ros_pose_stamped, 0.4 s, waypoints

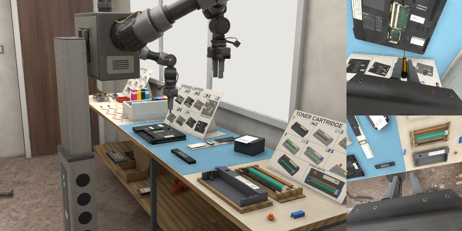R 449 -291 1242, 0 0 -100, -1 -100 0, 30. L 569 367 956, 0 0 -100, 3 100 0, 14. Base. Camera -498 -1609 1457, 47 85 -24, 88 -48 0
right_pose: {position: {x: 0.4492, y: -0.2905, z: 1.2418}, orientation: {x: 1.000, y: -0.003, z: 0.001, w: 0.000}}
right_gripper: {position: 0.0299}
left_pose: {position: {x: 0.5689, y: 0.3665, z: 0.9562}, orientation: {x: 0.015, y: 1.000, z: 0.002, w: 0.001}}
left_gripper: {position: 0.0136}
base: {forward: 0.0000, left: 0.0000, turn_left: 0.000}

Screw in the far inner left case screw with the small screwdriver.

right_pose: {position: {x: 0.4495, y: -0.2912, z: 1.2414}, orientation: {x: 1.000, y: -0.003, z: 0.001, w: 0.000}}
left_pose: {position: {x: 0.5672, y: 0.3652, z: 0.9551}, orientation: {x: 0.467, y: 0.884, z: 0.002, w: 0.002}}
left_gripper: {position: 0.0000}
base: {forward: 0.0000, left: 0.0000, turn_left: -0.001}
